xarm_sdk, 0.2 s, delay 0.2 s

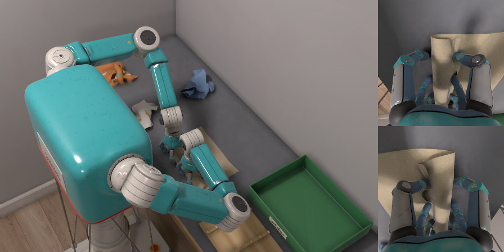R 330 -110 18, 6 3 -100, -68 74 -2, 63, tips 0 -38 123, 39 0 123, 0 38 123, -39 0 123. L 331 11 18, 7 -1 -100, 73 69 4, 65, tips 0 40 123, 39 0 123, 0 -38 124, -39 0 123. Base. Camera -270 -937 1484, 37 53 -76, 83 -55 2
right.set_servo_cartesian([330.3, -109.6, 18.1, -178.8, 3.6, -137.3])
right.set_gripper_position(424)
right.move_thumb(0.0, -37.9, 123.2)
right.move_index(38.7, 0.0, 123.3)
right.move_middle(0.0, 38.3, 123.5)
right.move_ring(-38.8, 0.0, 123.2)
left.set_servo_cartesian([331.3, 10.6, 18.2, 177.8, 3.2, 133.3])
left.set_gripper_position(435)
left.move_thumb(0.0, 39.7, 123.4)
left.move_index(38.7, 0.0, 123.4)
left.move_middle(0.0, -38.3, 123.6)
left.move_ring(-39.0, 0.0, 123.4)
base.move(0.0, 0.0, 0.0)

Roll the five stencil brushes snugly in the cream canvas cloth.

right.set_servo_cartesian([333.9, -109.7, 18.6, -178.6, 3.7, -137.3])
right.set_gripper_position(232)
right.move_thumb(0.0, -25.7, 120.0)
right.move_index(21.9, 0.0, 119.1)
right.move_middle(0.0, 21.8, 119.2)
right.move_ring(-22.0, 0.0, 119.0)
left.set_servo_cartesian([335.9, 10.2, 18.9, 177.8, 3.2, 133.3])
left.set_gripper_position(243)
left.move_thumb(0.0, 27.6, 121.2)
left.move_index(20.7, 0.0, 119.6)
left.move_middle(0.0, -21.3, 119.4)
left.move_ring(-21.4, 0.0, 119.6)
base.move(0.2, 0.0, 0.0)
